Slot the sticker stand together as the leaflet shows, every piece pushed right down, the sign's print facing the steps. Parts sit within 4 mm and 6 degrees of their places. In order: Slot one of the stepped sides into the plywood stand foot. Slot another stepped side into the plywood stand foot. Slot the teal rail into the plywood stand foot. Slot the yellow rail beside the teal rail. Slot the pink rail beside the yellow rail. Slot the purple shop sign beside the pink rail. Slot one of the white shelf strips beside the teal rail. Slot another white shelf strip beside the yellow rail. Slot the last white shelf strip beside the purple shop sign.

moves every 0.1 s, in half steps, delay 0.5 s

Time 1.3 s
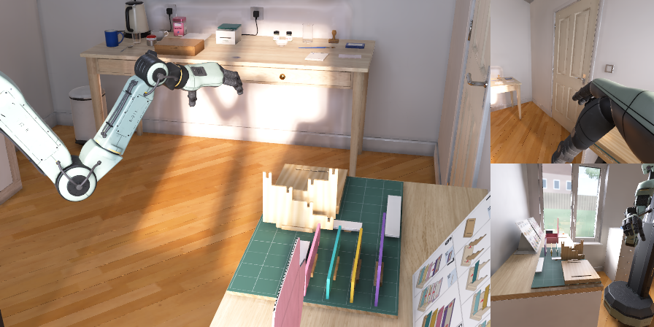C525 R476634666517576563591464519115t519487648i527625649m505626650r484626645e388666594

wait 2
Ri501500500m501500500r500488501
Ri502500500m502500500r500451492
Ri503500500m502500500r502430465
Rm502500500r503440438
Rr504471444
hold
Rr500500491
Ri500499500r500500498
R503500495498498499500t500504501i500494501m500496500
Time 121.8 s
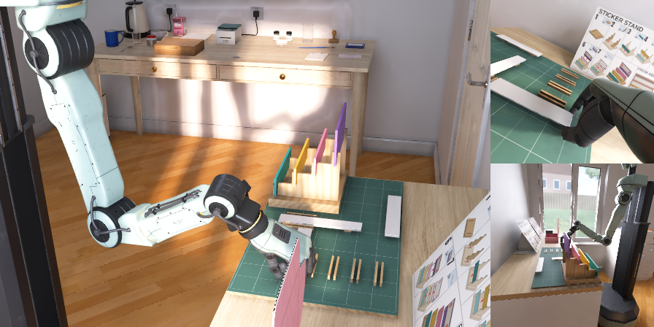C525 R523691520506597524597500476016t520531648i520582650m508552588r487548579e422673549

Rm500500496r500501497
R500496500503500499500
R501490498m500500497r500501497
R499482497507500499500
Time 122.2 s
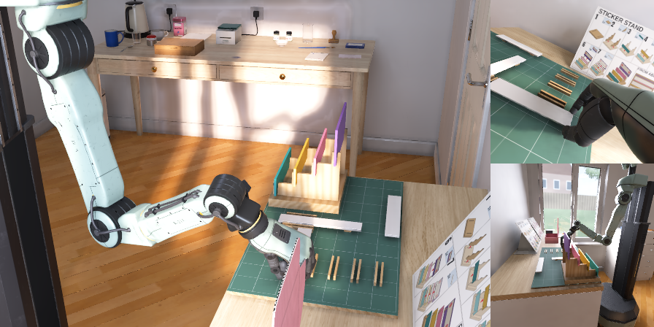C525 R523691520506597524597500476015t519533648i520581650m508553583r487548574e422673549

R499472497513500498500m500501498r500501498
R500454500514500496500
R500438504514500496500
R499426511513500498500m500501499r499502499
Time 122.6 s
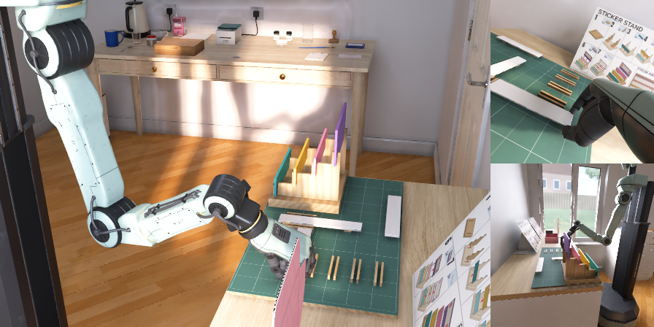C525 R523690520506597525597500476014t519533648i520581650m508553579r487549571e422673549

R499418515
R500414522504500500500
R498418533
R498434546
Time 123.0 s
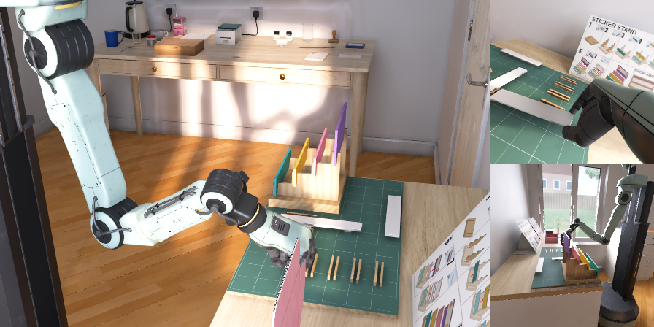C525 R523682520509594533597500476015t519533648i520581650m508553576r487550568e425672547

R499452563
R499472579
R498488589
R497496596500500500500
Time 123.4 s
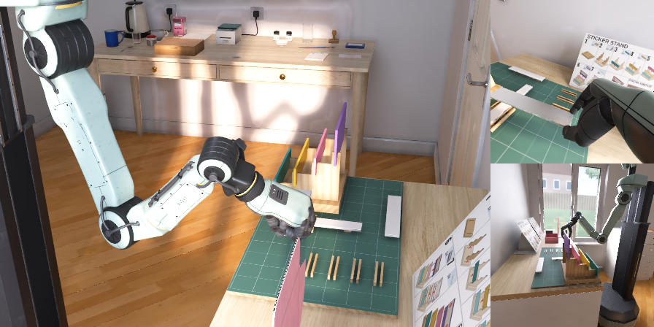C525 R523664525510592538597500475015t519533648i520581650m508554576r486552568e431669542

R496500597
R495500599
R495500599
R498500598
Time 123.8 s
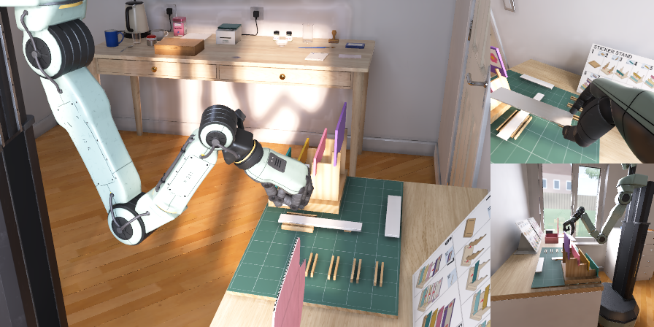C525 R522655540510592538597500475015t519533648i520581650m508554576r486552568e436668545

R498500598500500500500
R497502596
R495506595t504526492
R495518586
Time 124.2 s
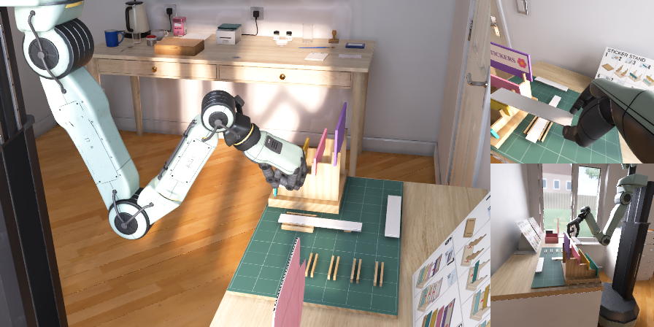C525 R521654562510592537597500475015t519533648i520581650m508554576r486552568e433670554

R498530573
R498538555
R498538538
R499530520
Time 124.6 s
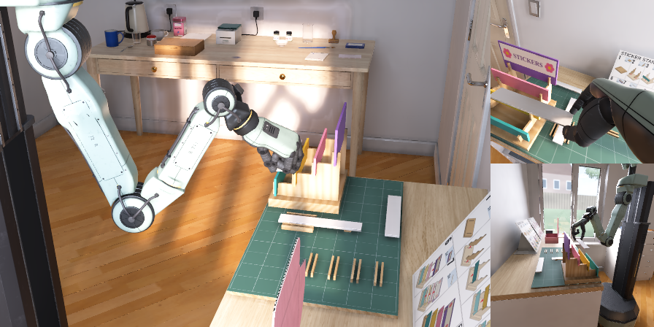C525 R521655583510593536597500475015t519533648i520581650m508554576r486552568e432671563

R499518506
R499510502
hold
hold
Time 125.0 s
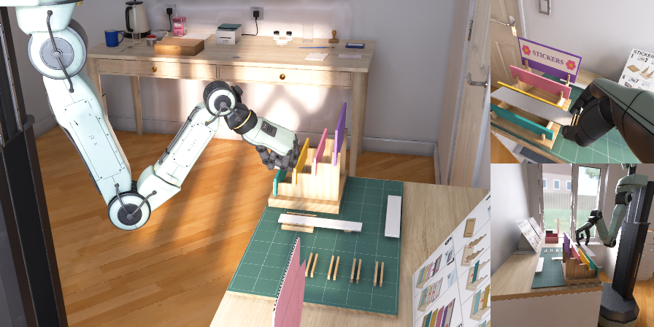C525 R520662598509593536597500475015t520533648i520581650m508554576r486552568e427672568

hold
hold
R502500501
R503500504498500499500
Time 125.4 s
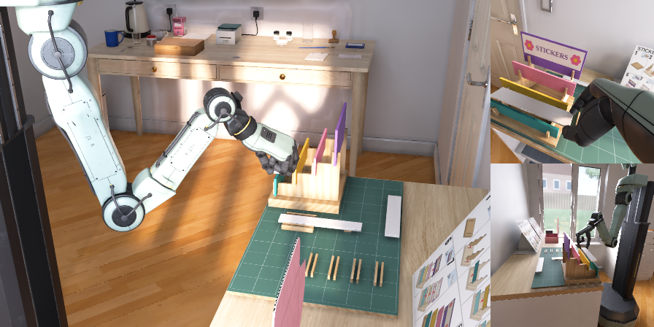C525 R520666600510593537597500475015t520533648i520581650m508554576r486552568e424673568

R503502506494502499500
R504502509492502498500
R504504509494502499500
R502508505497504501500
R501510503
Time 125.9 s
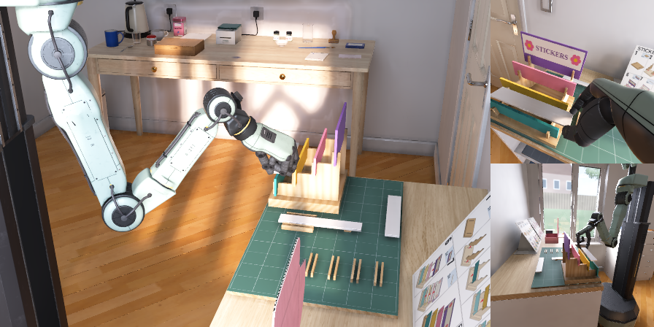C525 R521666600510592537597500475015t520533648i520581650m508554576r486552568e424673568

R502510501498502499500
R503510499
R500510500
R500510500502498501500
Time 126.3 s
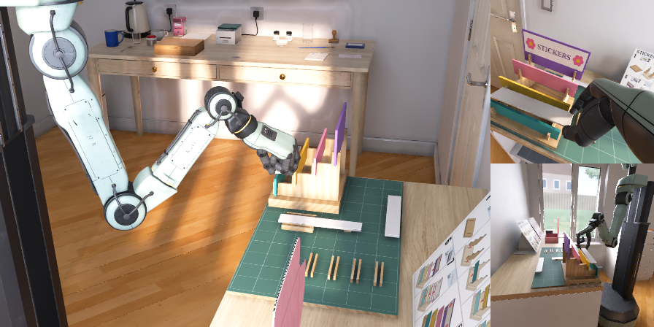C525 R521666602511594532596498474015t520533648i520581650m508554576r486552568e424673569

R503512499503498499500
R504512497503498499500
R501510498503498499500
R501510498503498499500
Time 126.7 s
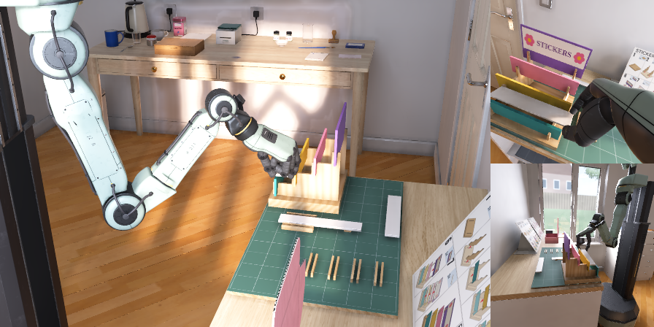C525 R522669602511594531596498472015t520533648i520581650m508554576r486552568e423673569

R501512498505500498500
R501510498
R498510499503500499500
R499510502
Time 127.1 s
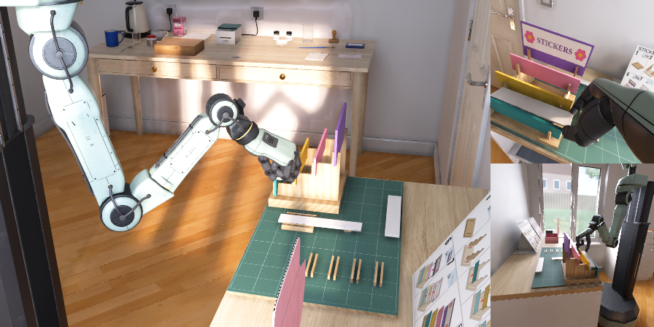C525 R522671602511594532596498473015t520533648i520581650m508554576r486552568e422674568

R501508503500500500500
R501504503496500500500
R500500504493500501500
R500500504494500503500
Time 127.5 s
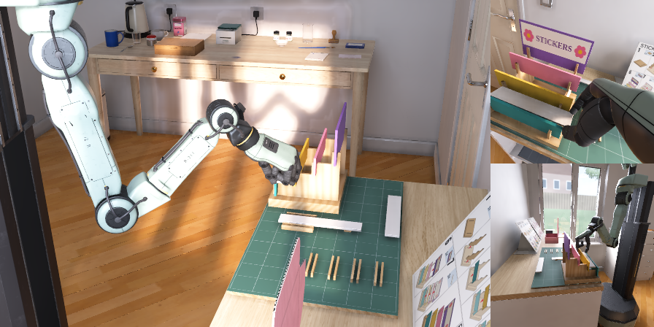C525 R523674602512593535596498474015t520533648i520581650m508554576r486552568e419674567

hold
R500500500
hold
hold
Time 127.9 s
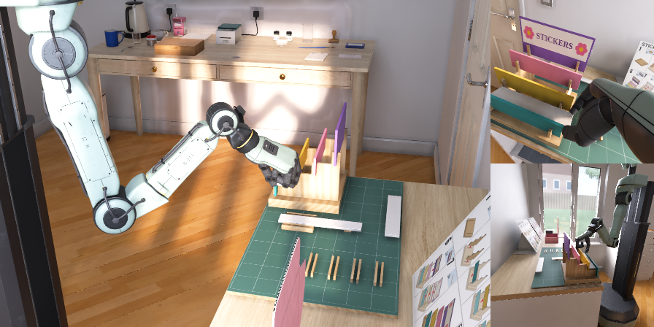C525 R523675602512593534596498474015t520533648i520581650m508554576r486552568e418674567

hold
Rt502519495i503480495
R500500500498500499500t501506499i501494499
Rt500499500i500501500
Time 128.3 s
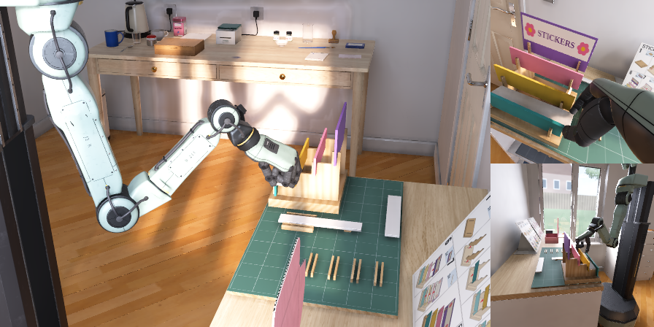C525 R522675602510594531597498474015t519533648i520581650m508554576r486552568e420674568

hold
Rt500499500
Ri500500499
Rt501497500i500503500
Rt501493500i500506500m500499505r500498504
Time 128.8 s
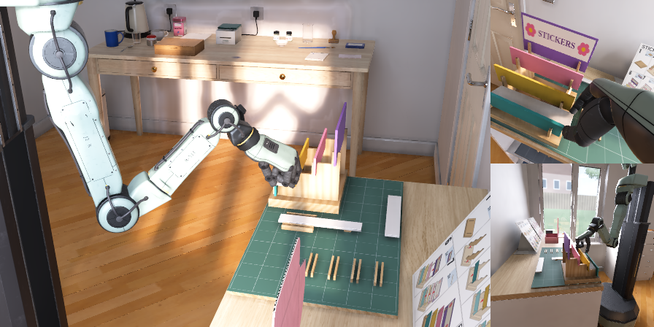C525 R522675602510595531597498474017t519532648i520582650m508554576r486552568e420674568

Rt501492500i500507500m500499507r500499506
Rm500500507r500499506
Rt500499500i499503500m500500507r501499506
R501502498502500501500m500499506r501499505
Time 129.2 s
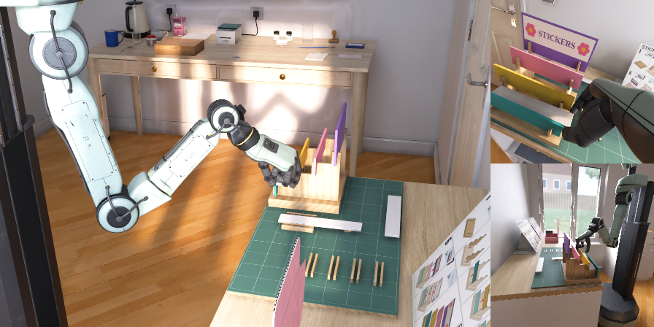C525 R522675602511595531597498474019t519531649i520584650m508554576r486552568e420674568

R500502496504500500500i500499500m500499505r501498505
R502504488509500500500t500501500i501498500r500499503
R504506480512498499500i501497500m500500502
R515506476510498498500i500497500
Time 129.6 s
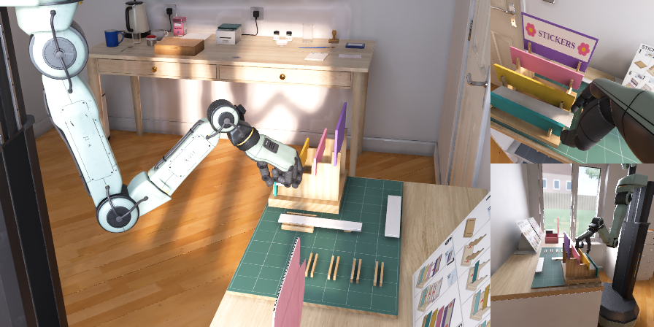C525 R522675602511595531597498474030t520523648i520591650m508554583r486551574e420674568

R523506478507500499500
R528502490
R525502500
R518500509
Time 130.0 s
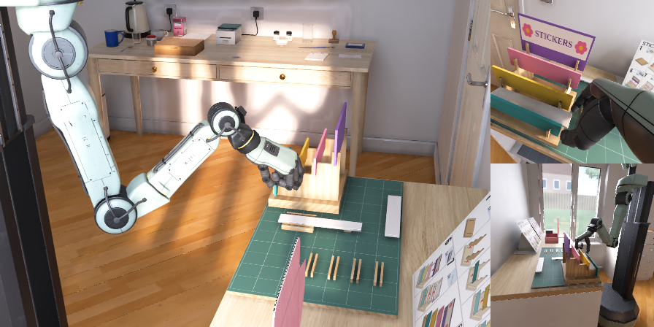C525 R523676601510593535597499474028t520524649i520590650m508552589r487548579e419674567

R511500513
R506500514
R502500513
R502500510
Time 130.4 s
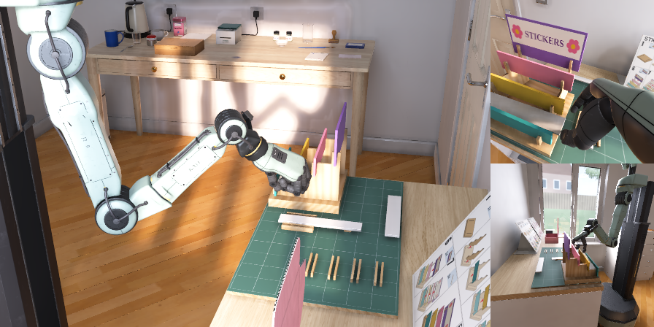C525 R528677597510591539597500475027t520524648i520588650m508552589r487549579e420674566

R501500507
hold
hold
hold
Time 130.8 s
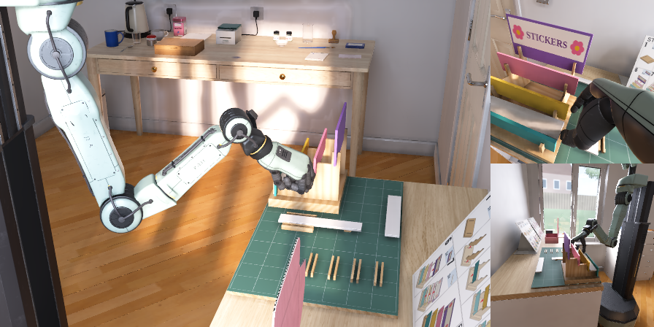C525 R530677600510591539597500475026t520524648i520588650m508552589r487549579e423673567

R500500496
R498498490
R493490483
R489484474
R492480469496496495500
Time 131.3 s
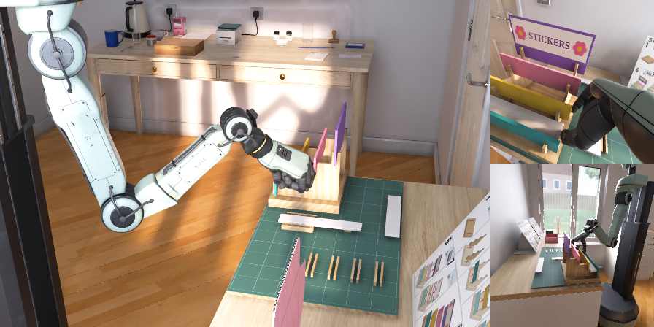C525 R530677601511591539597500474026t520524648i520588650m508552589r487549579e423673567

R495480470493492492500
R502484474488490489500
R510490481483486484500
R518496487478482482500
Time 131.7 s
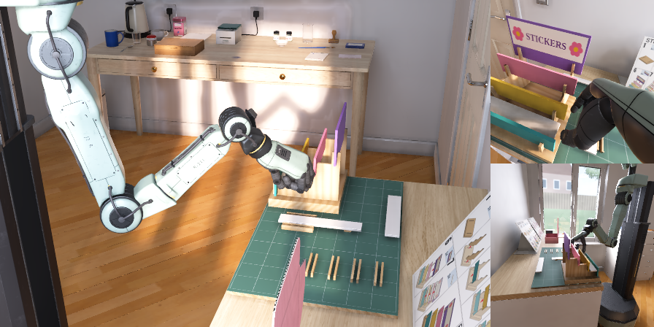C525 R529676598511591539597500474026t520524648i520588650m508552589r487549579e423673567

R521502491477480479500
R522506493477480479500
R521506491477480479500
R523506492479478480500
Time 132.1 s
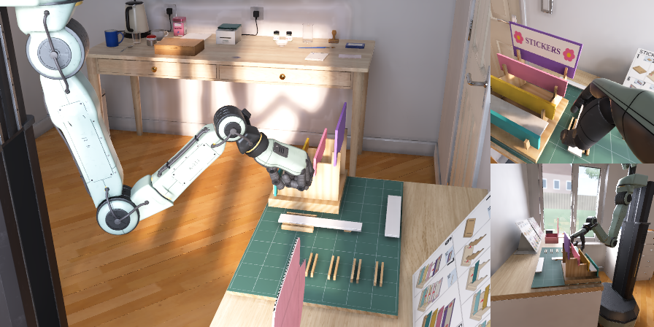C525 R529672592515593533598491481026t520524648i520588650m508552589r487549579e422674565

R525508491481476481500
R527508487480476483500
R528508485481474485500
R530506486481470488500
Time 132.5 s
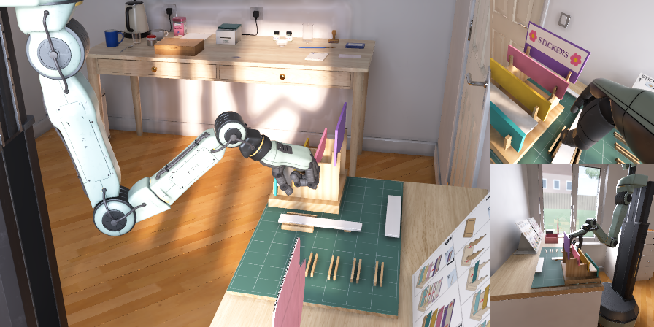C525 R534673589525595519597474500026t520524648i520588650m508552589r487549579e420674565

R533506485482470491500
R533508484484470492500
R533508484483468493500
R535506485483466498500
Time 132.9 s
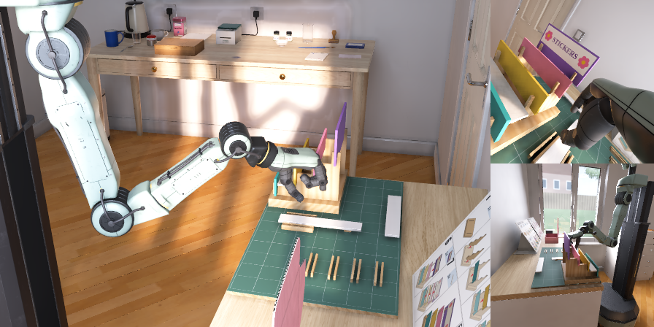C525 R540674586535593510590463523026t520524648i520588650m508552589r487549579e419674564

R535506485485466503500
R536506483487466507500
R536506483487468507500
R535506485488468510500
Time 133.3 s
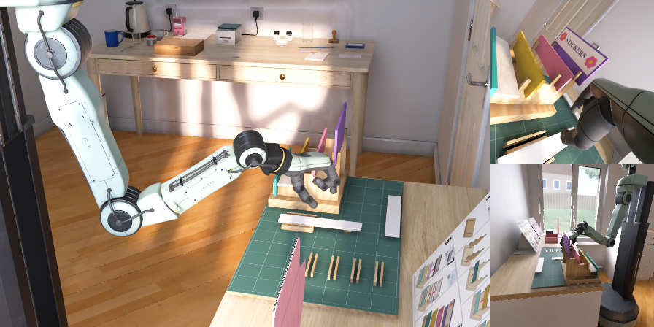C525 R548676583540592506579462548026t520524648i520588650m508552589r487549579e425673562

R534506486490468515500
R535504485490470519500
R533504485490472519500
R531504489492472520500
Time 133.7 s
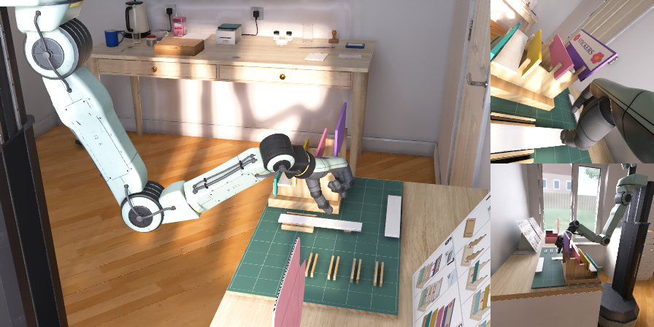C525 R556677579536593506564471571026t520524648i520588650m508552589r487549579e439668559

R528504490491474522500
R526502489492478520500
R524502492493480517500
R517500493493484512500
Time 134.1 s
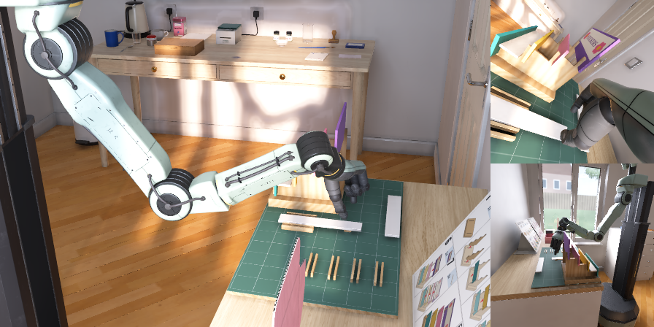C525 R563679576523597505547484587026t520524648i520588650m508552589r487549579e457659555

R511498497496490507500
R505500498498496504500
hold
hold
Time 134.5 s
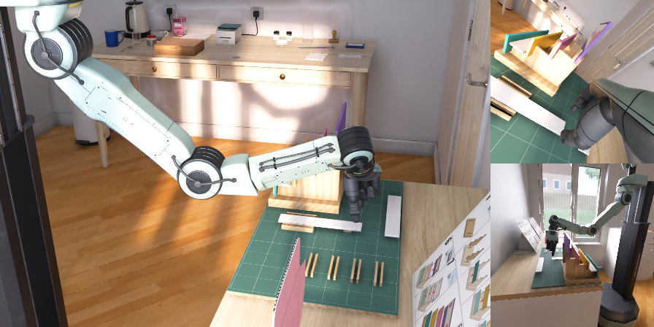C525 R568680573507600502531496595026t520524648i520588650m508552589r487549579e475644552

hold
hold
R500508500501500503500
R500518500502500505500
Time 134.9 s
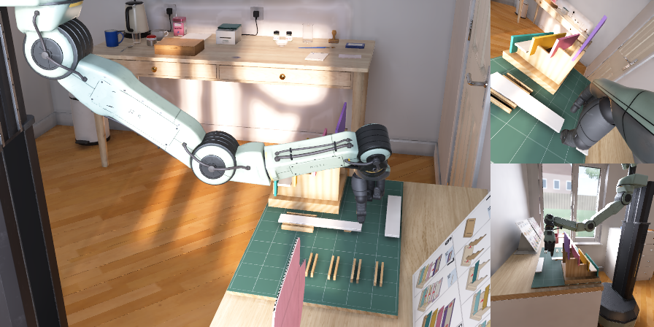C525 R570681572501600500525500597026t520524648i520588650m508552589r487549579e482635552

R502528501501500507500
R502538501501500507500
R500536500502500505500
R501528498
R500518500
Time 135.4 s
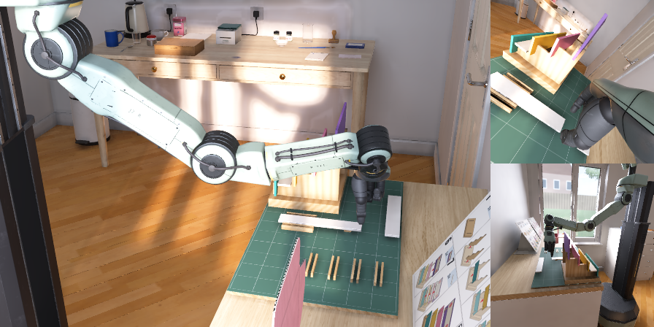C525 R570682572500600500525500597026t520524648i520588650m508552589r487549579e483634552

R500510500
hold
hold
R500500500t500504500i500496500m500500499r500500499
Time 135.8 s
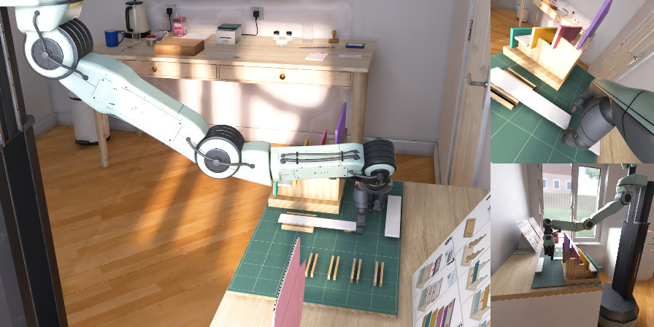C525 R570689572495600501525500597026t520524648i520588650m508552589r487549579e485631552

R500498500t500507499i501493499m500499496r500500496
R500496500
Rt500497500i500503500m500500502r500500502
Ri499506501m500500503
Rt500494501
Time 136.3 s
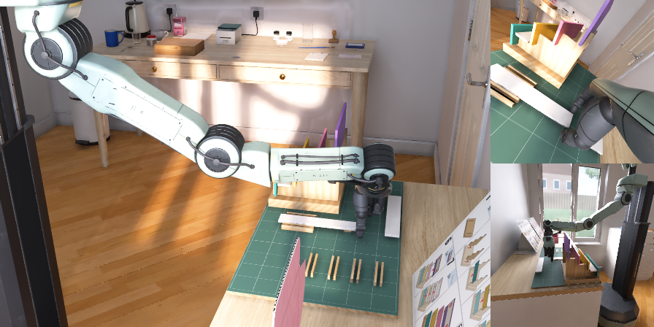C525 R570691572496600501525500597026t520524648i520588650m508552589r487549579e485630551

Rt500498500m500501501
R500502500
hold
Ri500499500
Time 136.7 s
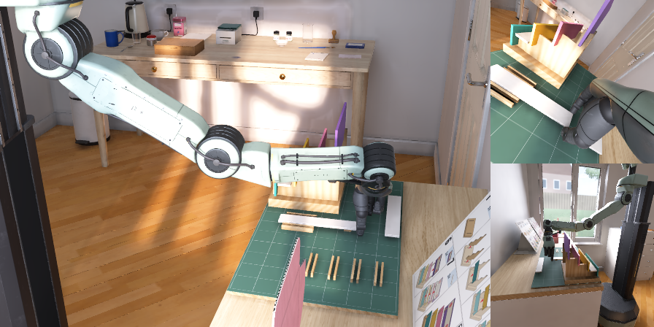C525 R570691572496600501525500597019t520529648i520583649m508551587r487549576e485631552

R500500500
hold
hold
Rt500502501i500496500
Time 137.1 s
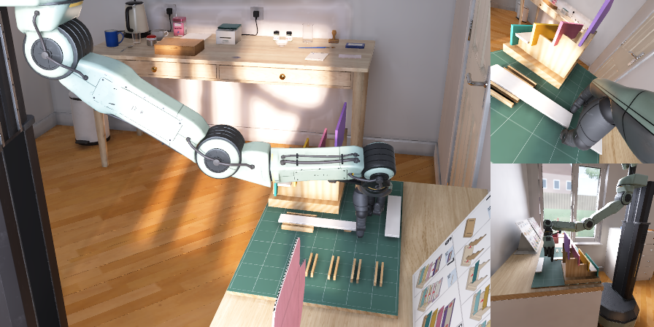C525 R570691572496600501525500597027t520524648i520588650m508552590r487549580e485631552

Rt500504501i500495500
Rt500504500i500495500
Rt500505500i501494500
Rt500505500i501494500
Ri501494500
Rt500505499i501494499r500500499
Rt501515496i502484495m500500497r500500497
Rt502525492i504474491m500499496r500500496
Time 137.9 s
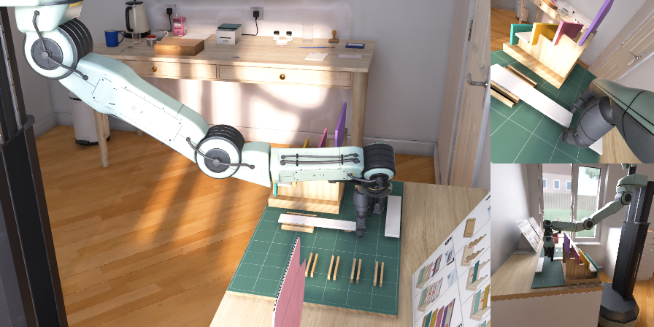C525 R570691572496600501525500597021t520528649i520584650m508552590r487549580e485631552

Rt502528491i504473490
Rt502529491i504473491m500500496r500500497
Rm500500496r500500497
Rm500500496r500500497
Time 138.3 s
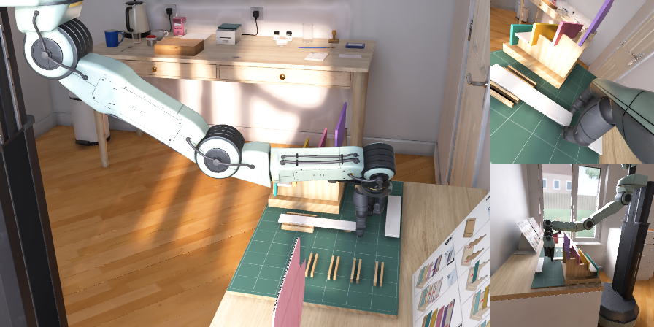C525 R570691572496600501525500597017t520530649i521581651m508552590r487549579e485631552

Rm500500496r500500497
Rm500500496r500501497
R500498500502500501500
R499496497507500499500t503528491m500500497r500501497
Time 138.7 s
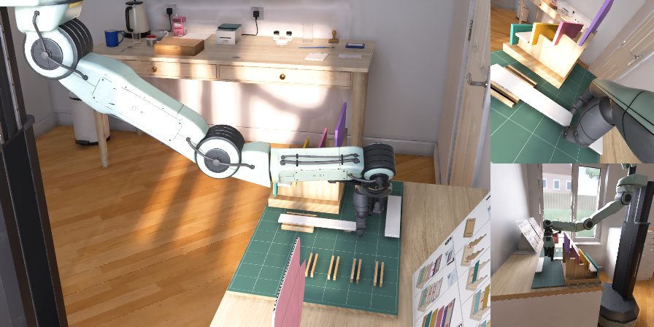C525 R570691572496600501525500597015t520531649i520579650m508552585r487549575e485631552

R499494497514500496500
R499492497518500496500m500501498r500501498
R497486496519500499500
R492480498515500501500i505472490m500502499r500502499
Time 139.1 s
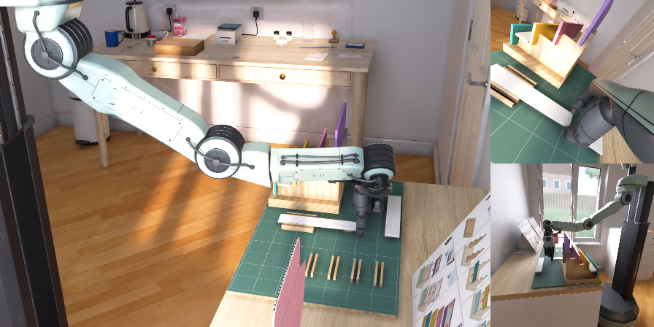C525 R570691572495600502525500597015t520531649i520579650m509552579r487549571e485631552

R484474501510500507500
R474466502504504514500
R468460501499508515500
R462462498497514514500
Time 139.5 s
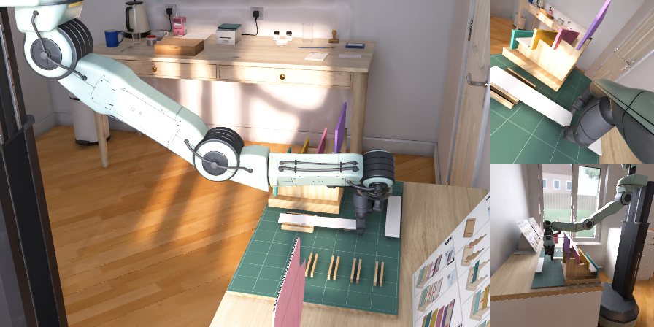C525 R570689572498599512525489596015t520532648i520580650m509553577r487550569e485631549

R461464497495516513500
R467470498494514511500
R478480500495510509500
R489490499499504506500
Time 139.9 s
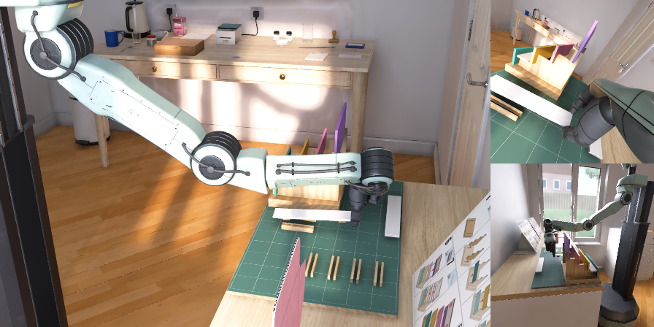C525 R566683573492598518528485595016t520532648i521580650m509554576r487552568e483633547

hold
hold
hold
hold
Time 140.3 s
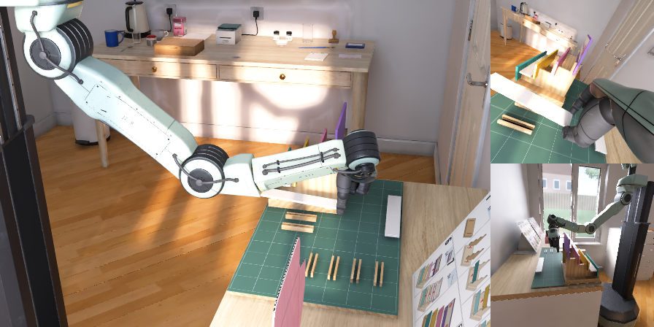C525 R558675572486598515539491592016t520532648i521580650m509554576r487552568e477641548

R494494503500504500500
R486486506500510500500
R476474508499518502500
R465462511499524502500
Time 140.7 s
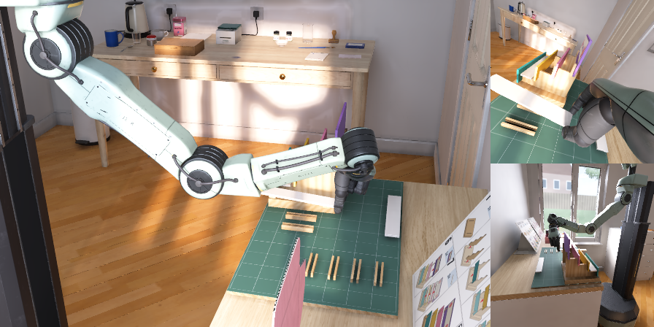C525 R557675572484598515540492591016t520532648i521580650m509554576r487552568e476642548

R459456514500528500500
R454452514500532500500
R453450516499534502500
R452450518501534503500
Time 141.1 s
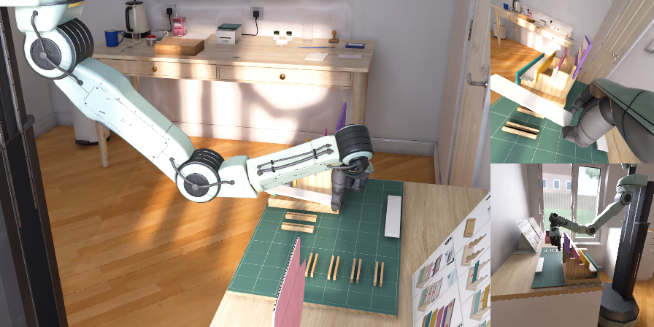C525 R555672573485598516545492589016t520532648i521580650m509554576r487552568e474644549

R456456520501534503500
R464464522499536502500
R474474523499536502500t504528491
R483486523501536503500
